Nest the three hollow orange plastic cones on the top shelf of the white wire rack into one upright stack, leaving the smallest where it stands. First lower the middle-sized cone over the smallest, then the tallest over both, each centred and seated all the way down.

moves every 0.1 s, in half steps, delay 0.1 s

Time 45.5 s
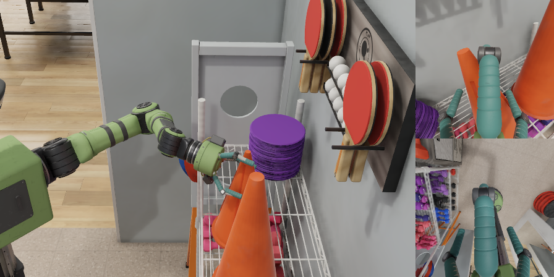C536 R406746378500600500430500428102e337699383 L535707494591518462466477409101e460719578

L461488513
L436470517
L421454511497500496500
L423442481499502492500
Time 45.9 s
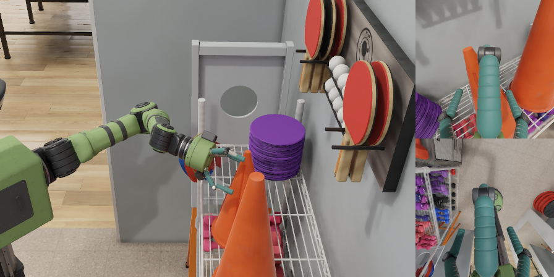C536 R406745378500600500430500428102e337699383 L523702497591517462466477409101e458720581

L436436446499502490500
L454438416498502488500
L468444399498502486500
L487458393498502484500
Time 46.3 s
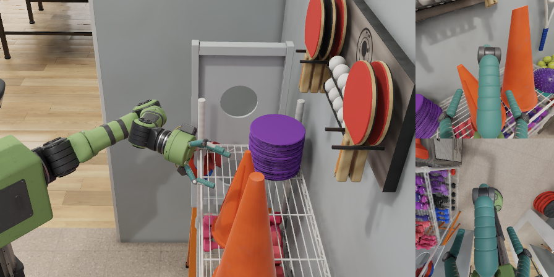C536 R406746378500600500430500428102e337699383 L515692484591510461463479409101e464712572

L503470389498502484500e538448412
L517484391498502486500
L526494393498502486500
L526500412496502488500
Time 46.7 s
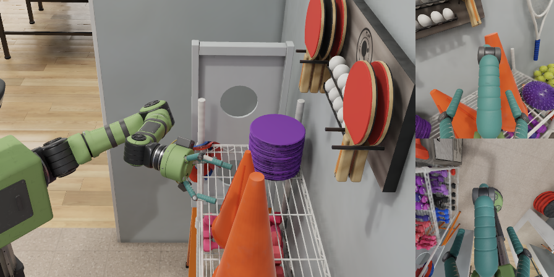C536 R406745378500600500430500428102e337699383 L517687464591501460461481410101e471704555

L523504432499502492500
L513502462499502496500
L506500485500502498500
hold
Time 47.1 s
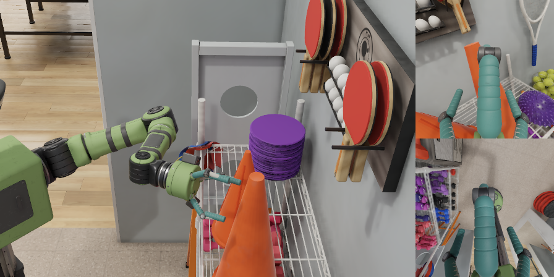C536 R406746377500600500430500428102e336699383 L520688455591498459459482411101e473703547

hold
hold
L517500492
L538500483
